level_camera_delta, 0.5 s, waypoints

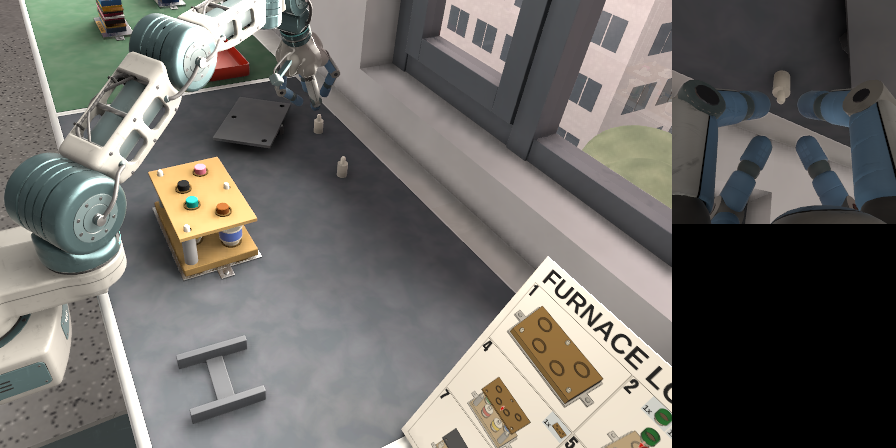R -20 558 1102, 19 93 32, -33 -25 91, 38, tips 0 -29 157, 29 0 157, 0 29 158, -29 0 158. Base. Camera 667, 4 64 76, 100 -6 0

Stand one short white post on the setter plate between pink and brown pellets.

R519530526502499498499t500500500i500500499m500500500r500500500 B500500500
